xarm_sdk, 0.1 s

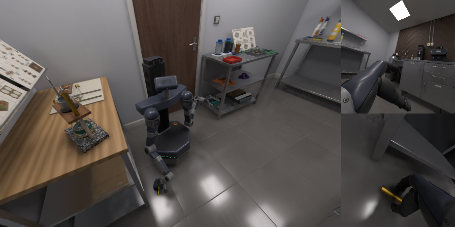R 308 -402 15, -1 -1 -100, -65 -76 1, 30, tips 13 19 124, 23 68 126, 6 60 126, -10 40 66, -22 39 60. L 238 477 550, 92 -28 -26, -38 -63 -67, 96, tips 15 12 123, 21 -106 124, 4 -106 125, -13 -107 122, -28 -104 102. Base. Camera 846 -610 1385, -61 48 -62, 65 76 -5
right.set_servo_cartesian([308.1, -402.2, 14.8, 179.4, -0.1, -40.8])
right.set_gripper_position(266)
right.move_thumb(12.9, 19.3, 124.2)
right.move_index(23.4, 68.3, 126.1)
right.move_middle(6.3, 60.5, 125.5)
right.move_ring(-10.0, 40.0, 66.1)
right.move_little(-21.6, 38.9, 59.6)
left.set_servo_cartesian([238.4, 477.4, 549.7, -110.8, -43.9, -92.3])
left.set_gripper_position(850)
left.move_thumb(15.0, 12.0, 123.1)
left.move_index(21.1, -105.7, 124.2)
left.move_middle(4.0, -106.2, 125.3)
left.move_ring(-12.5, -106.9, 121.5)
left.move_little(-28.1, -104.4, 102.2)
base.move(0.0, 0.0, 0.0)

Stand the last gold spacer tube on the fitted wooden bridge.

right.set_servo_cartesian([308.1, -398.8, 6.8, 180.2, 0.4, -40.4])
right.set_gripper_position(136)
right.move_thumb(15.0, 21.2, 124.2)
right.move_index(23.4, 60.3, 125.1)
right.move_middle(6.3, 61.4, 125.5)
right.move_ring(-10.0, 40.1, 66.6)
right.move_little(-21.2, 38.9, 60.2)
left.set_servo_cartesian([238.9, 476.7, 550.3, -110.9, -43.8, -92.2])
base.move(0.2, 0.0, 0.0)
